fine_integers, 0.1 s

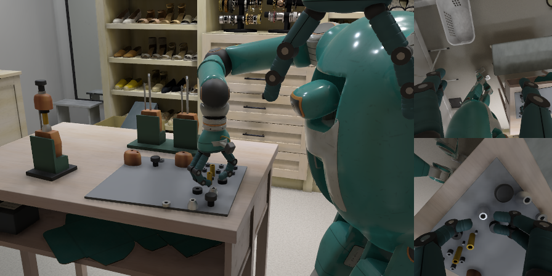R 370 -80 46, 0 0 -100, 89 46 0, 33, tips 0 -25 129, 12 24 131, -12 24 130. L 301 437 381, -1 0 -100, 82 -58 -1, 126, tips 0 75 145, 12 -74 147, -12 -74 147. Base. Camera 485 837 466, -10 -95 -31, -99 10 0
37049,-8039,4609,16279,26853,38,3251,0,-2543,12949,1151,2423,13083,-1152,2412,13033,30061,43696,38067,-27839,-14427,50,12610,0,7514,14544,1151,-7404,14655,-1152,-7405,14655,0,0,0

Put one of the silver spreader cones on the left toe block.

37065,-8137,3909,16286,26848,40,3254,0,-2544,12920,1152,2407,13063,-1151,2379,13045,30062,43696,38068,-27838,-14426,50,12610,0,7514,14544,1152,-7404,14655,-1152,-7405,14655,19,10,-1
